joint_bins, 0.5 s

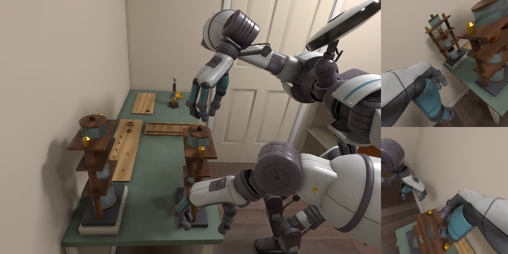R joints 137 13 -80 103 77 -79 57, 631 237 390, 0 0 -100, 81 59 0, 22, tips 21 38 153, 34 79 154, 9 83 154. L joints 106 89 -72 116 81 -57 15, 646 470 195, 1 1 -100, -97 25 0, 66, tips 21 -15 154, 34 -101 155, 9 -101 154. Torso joints 383. Base. Camera 745 845 679, -10 -87 -49, -99 7 8

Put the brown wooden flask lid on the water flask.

141 136 140 162 142 113 155 117 128 114 128 128 142 128 128 141 128 128 128 128 127 128 128 128 142 128 128 128 128 128 128 128 128 128 128 128 128 128
